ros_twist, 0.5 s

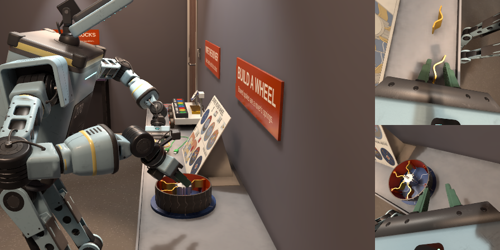R 470 -331 156, 54 44 -72, 63 -78 -1, 39. L 346 289 25, -1 -60 -80, -100 2 0, 30. Camera 496 -1443 630, -1 96 -27, 100 1 0

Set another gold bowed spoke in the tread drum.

right_twist: {linear: {x: 0.000, y: 0.000, z: 0.000}, angular: {x: 0.00, y: 0.00, z: 0.00}}
right_gripper: {position: 0.039}
left_twist: {linear: {x: 0.001, y: 0.000, z: -0.007}, angular: {x: 0.00, y: 0.00, z: 0.00}}
left_gripper: {position: 0.000}
